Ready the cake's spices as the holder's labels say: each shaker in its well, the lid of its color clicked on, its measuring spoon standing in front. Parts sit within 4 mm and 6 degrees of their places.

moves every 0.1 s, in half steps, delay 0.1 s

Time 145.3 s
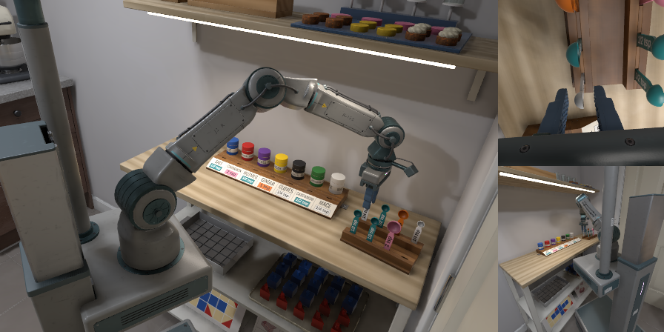C531 R596657467500600500438500421029e512573463

hold
R500500500500500500471
hold
hold
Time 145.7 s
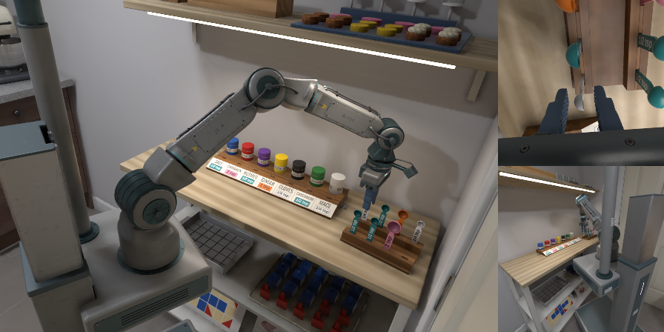C531 R596658467500600500438500421015e512573463

hold
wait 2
R500494500
R499484499
R499470499
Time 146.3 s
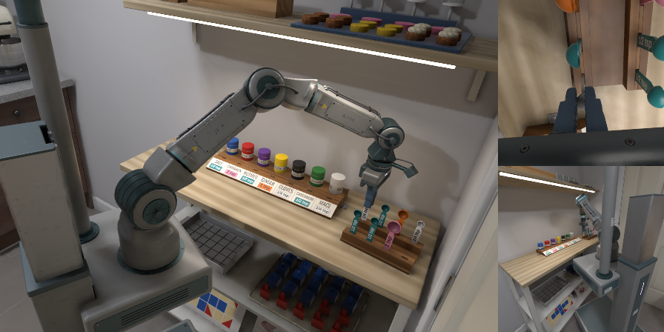C531 R596657467500600500438500421008e512573463

R500460500
R493460507
R479466518e476482513
R457476536
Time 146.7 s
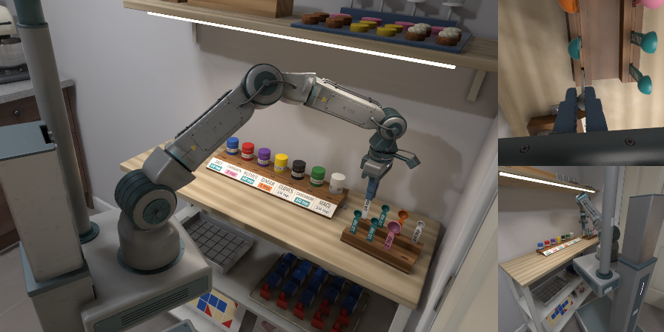C531 R595650467500600500438500421008e511570462

R439484555500498500500
R427490566500496500500
R420494570500496500500
R419496571500496500500
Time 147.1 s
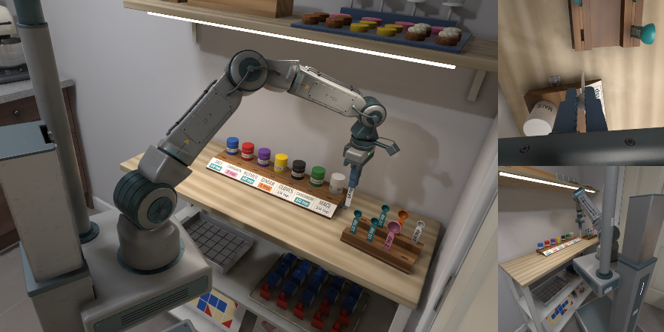C531 R583647478500600500440500420008e501564467

R417496573500496500500
R417496573
R420496573500496500500
R419498571
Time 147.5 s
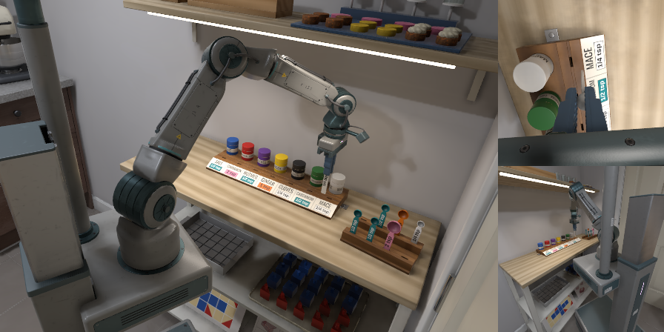C531 R566646493501600500441500419008e487558471

R419498571501496501500e443488519
R422502569500496503500e448492518
R430506563e457494517
R447512546500498500500e470498512
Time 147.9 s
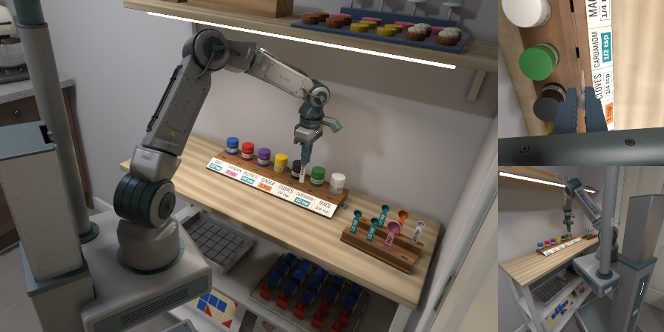C531 R550646507500600500444500417008e476555474

R467516529
R486518514
R496514504
R500510500
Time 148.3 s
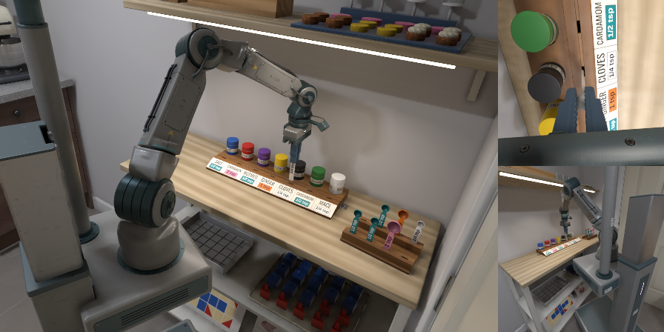C531 R544649512500600500444500417008e471555477

hold
hold
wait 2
R501502499500498500500
R500506497500496500500
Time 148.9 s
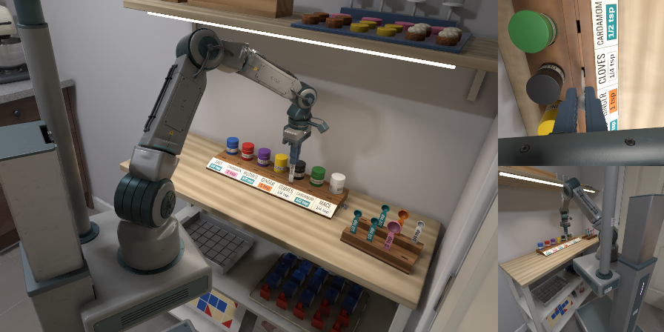C531 R544650512500600500444500417008e472555477

R500510497
R500510497
R501512499
R500512500
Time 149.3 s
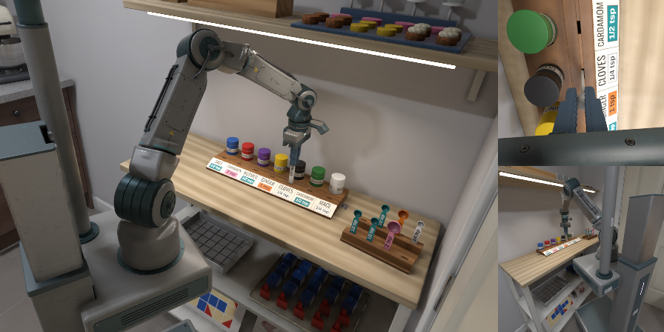C531 R544652512500600500446500416008e472556477

R500512500
R500512500
R500512500
R500512500
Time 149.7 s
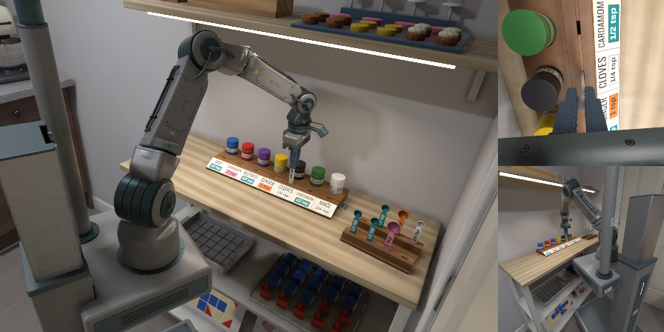C531 R544654512500600500446500416008e473556478

R499512499
R499512499
R500512500
R501510501
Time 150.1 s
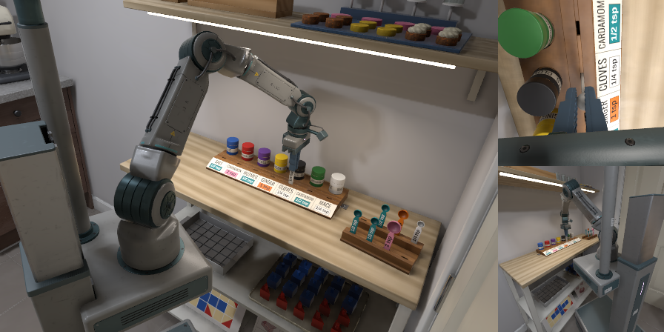C531 R544657511500600500446500416008e473557479

hold
R500500500
hold
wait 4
R500500500500500500512
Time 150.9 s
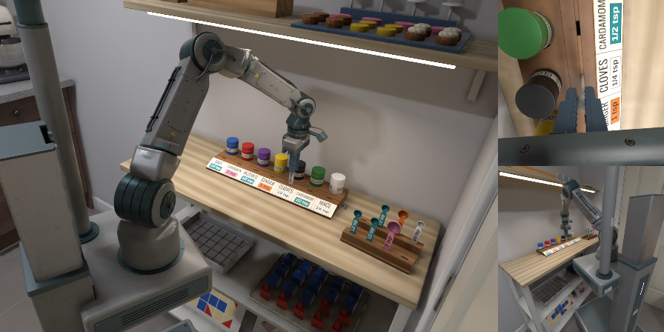C531 R544658512500600500446500416008e474558479

hold
hold
hold
hold
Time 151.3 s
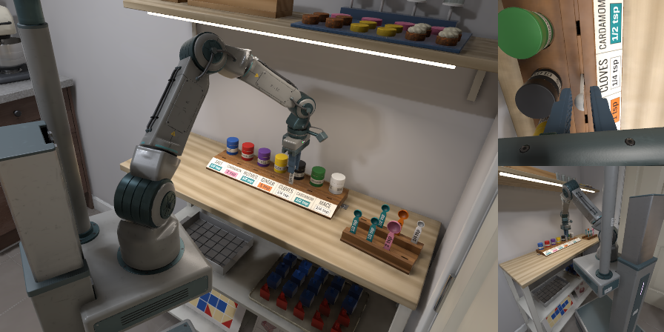C531 R544658512500600500446500416020e474558479

R500492500
R500484500
R500472500
R501468499
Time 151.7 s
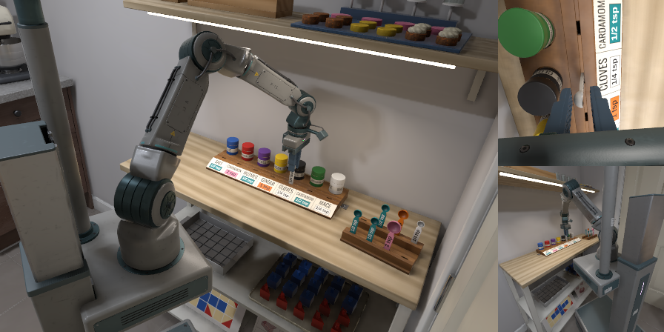C531 R544656512500600500446500416020e473557478

R509468486
R520472469500500500511
R534480444500502500500
R549488424500504500500
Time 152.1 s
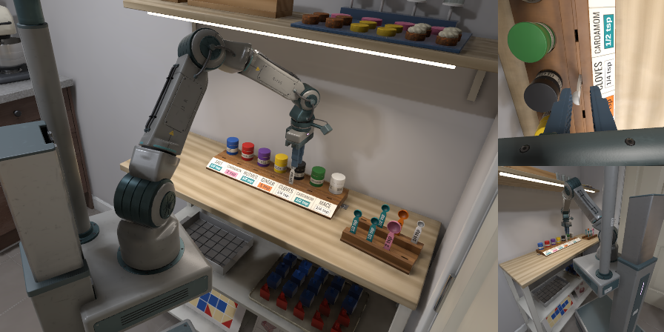C531 R547649508500600500446500416031e473555476

R557494410500506500500
R562496406
R560498404500504500500
R560498404499504501500
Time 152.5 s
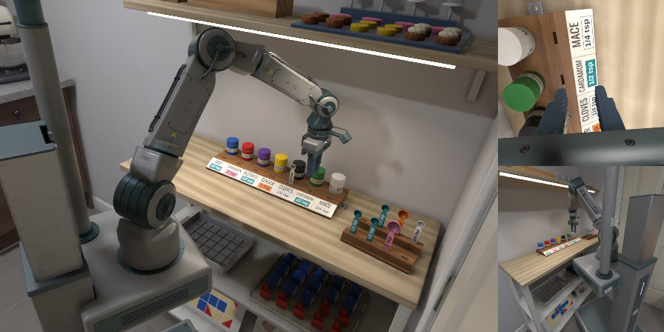C531 R558648490500600500443500418031e480553470

R562498406499506501500e544510479
R562498406e545512481
R559498406500504500500
R560498404499504499500
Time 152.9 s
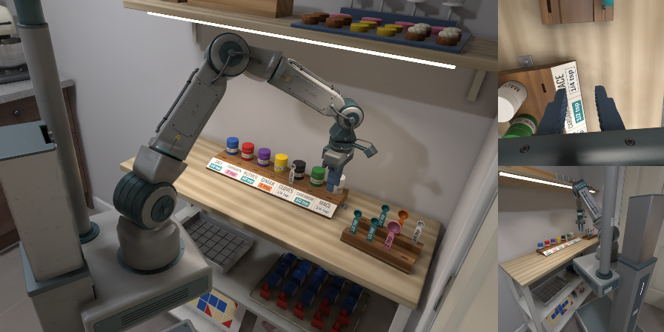C531 R571648471499600500441500419031e489555465

R556500411499504499500
R550498423500504500500
R537498441
R526500461
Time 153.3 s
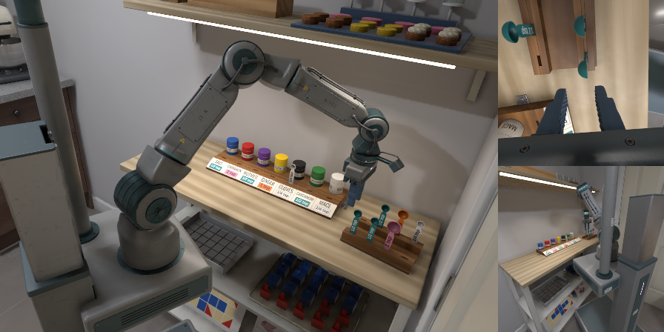C531 R581647454499600500438500421031e499557459

R511500483
hold
hold
R500500500
hold
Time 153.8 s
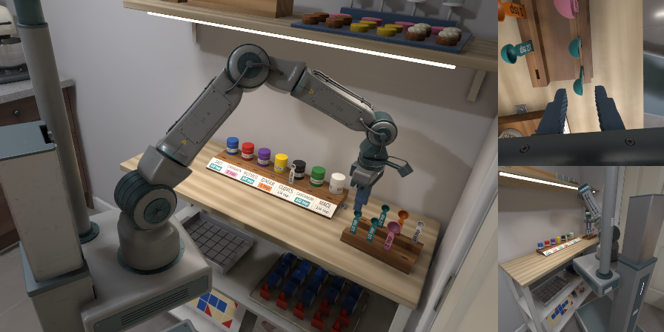C531 R584647451500600500438500421031e502559457

R500506500
R501522501
R500536503
R501544501
R500538500
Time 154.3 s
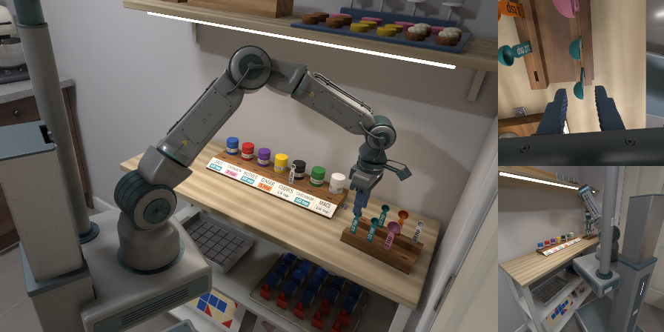C531 R584651451500600500438500421031e503560458

R501526499
R500514500
hold
hold
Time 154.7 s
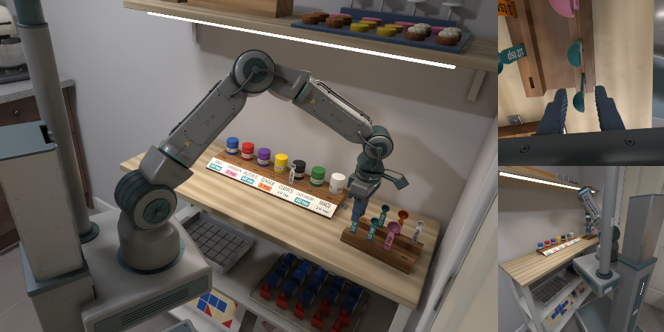C531 R584657451500600500438500421031e505562458

R500500500500500500469
hold
hold
hold
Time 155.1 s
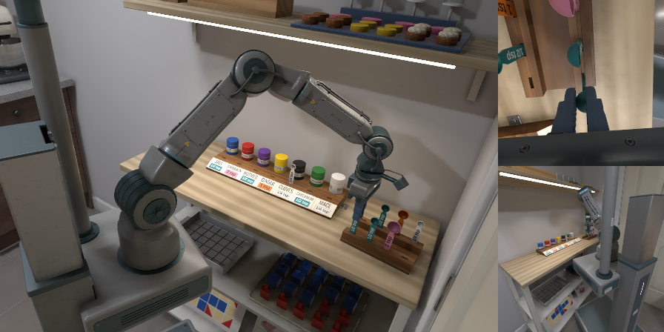C531 R584657451500600500438500421010e505562458

R500498500
R500490500
R500480500
R500468500
R499460501
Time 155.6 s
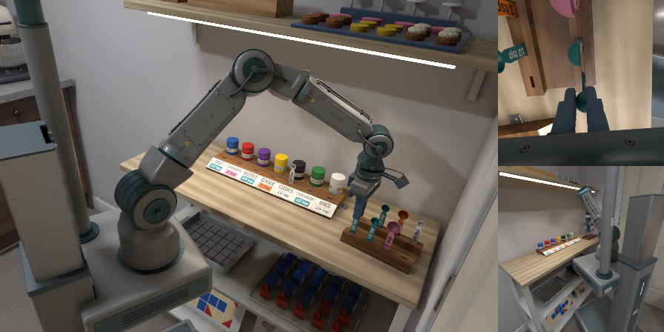C531 R584655451500600500438500421010e504561458

R487460513
R470468529e463480514
R446480553
R429488573
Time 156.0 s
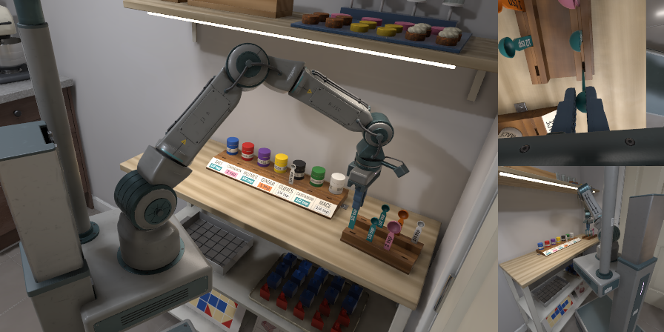C531 R581648454500600500438500421010e500558458

R417492584500498500500
R413496586
R414498587500498500500
R414498587500498500500
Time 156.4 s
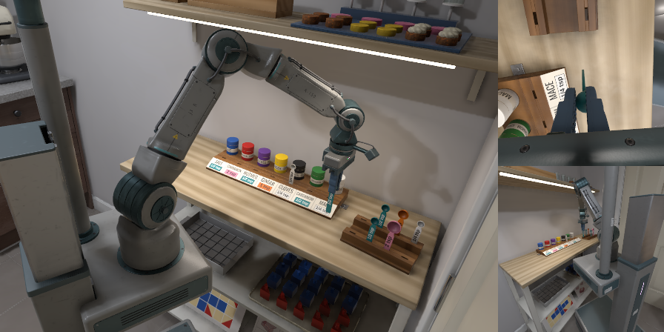C531 R566646469500600500439500421010e486551462

R414498587
R413498586501498501500
R413498586e440488514
R414498587500498500500
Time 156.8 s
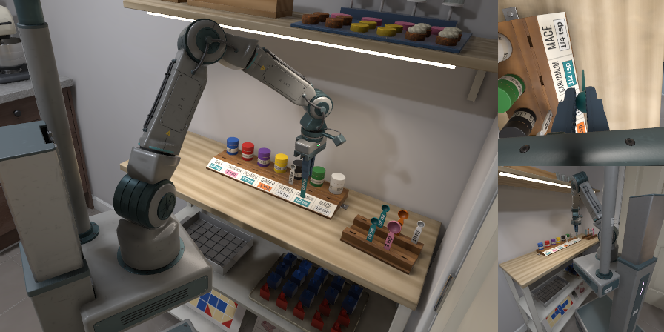C531 R548646486500600500440500420010e473547464

R414498590500496500500
R414498587
R414498584
R413498586500498500500
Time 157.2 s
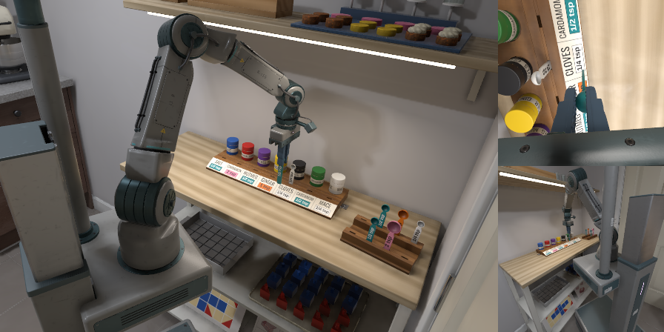C531 R531646504500600500442500419010e462546467

R413500588
R414500587501498501500
R414498587501498501500
R413496586e457514525
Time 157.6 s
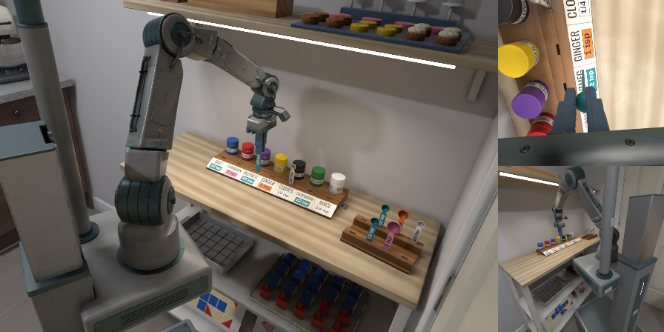C531 R513645521500600499442500418010e454547470

R413498586501498499500e456520529
R414500587501498499500
R419504583501498501500
R427508574501498501500
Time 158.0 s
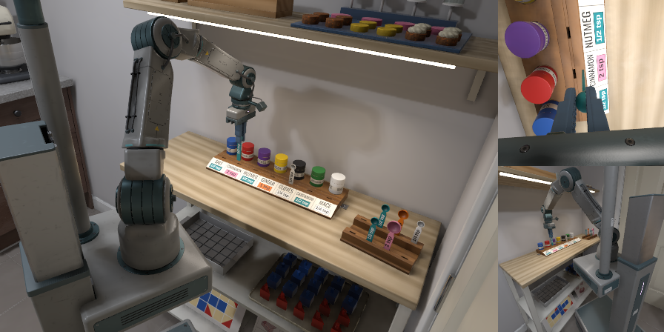C531 R496645538501600500444500417010e445550476

R446516553
R467518532
R487518513
R497512506
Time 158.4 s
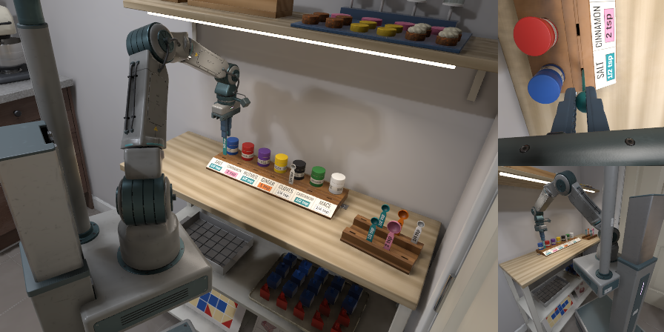C531 R484648550500600500444500417010e441555481

R500508500
hold
hold
hold
